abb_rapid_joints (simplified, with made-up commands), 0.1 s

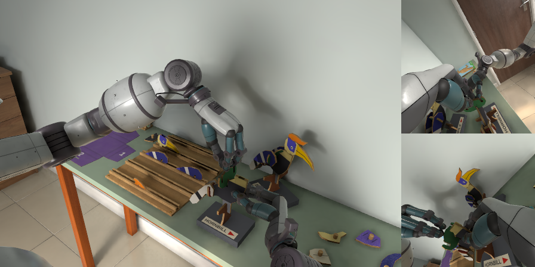R joints 39 31 -4 117 81 -43 57, 696 -135 137, 9 100 -1, 99 -9 -14, 1, tips 21 44 153, 34 64 155, 9 68 154. L joints 96 25 -47 100 92 -78 -26, 694 -84 217, -1 -21 -98, 1 98 -21, 0, tips 22 -48 154, 34 -64 155, 9 -65 155. Torso joints 347. Base. Camera 115 -422 697, 70 51 -51, 59 -80 1
T_ROB_R: MoveAbsJ [39.3,30.7,-3.6,117.4,80.6,-43.4,57.1], v10, fine, tool0;
T_ROB_R: g_MoveTo 1.0;
T_ROB_R: Set_thumb [21.5,44.2,153.2];
T_ROB_R: Set_index [33.7,63.7,154.7];
T_ROB_R: Set_middle [8.8,67.5,154.3];
T_ROB_L: MoveAbsJ [96.4,24.7,-47.3,99.9,91.7,-78.5,-26.4], v10, fine, tool0;
T_ROB_L: g_MoveTo 0.0;
T_ROB_L: Set_thumb [21.7,-48.3,153.9];
T_ROB_L: Set_index [33.5,-64.3,154.9];
T_ROB_L: Set_middle [8.7,-64.6,154.6];
Set_torso [347.1];
Set_base [0.0,0.0,0.0];

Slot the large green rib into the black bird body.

T_ROB_R: MoveAbsJ [39.3,30.7,-3.5,117.4,80.7,-43.4,57.1], v10, fine, tool0;
T_ROB_R: g_MoveTo 0.0;
T_ROB_R: Set_thumb [24.3,60.2,148.2];
T_ROB_R: Set_index [31.1,53.7,150.7];
T_ROB_R: Set_middle [8.1,61.7,151.3];
T_ROB_L: MoveAbsJ [95.7,24.9,-46.8,99.8,92.2,-78.0,-27.7], v30, fine, tool0;
T_ROB_L: Set_thumb [21.7,-53.9,151.3];
T_ROB_L: Set_index [33.1,-61.4,153.4];
T_ROB_L: Set_middle [8.7,-61.7,153.1];
Set_base [-0.1,0.0,0.0];
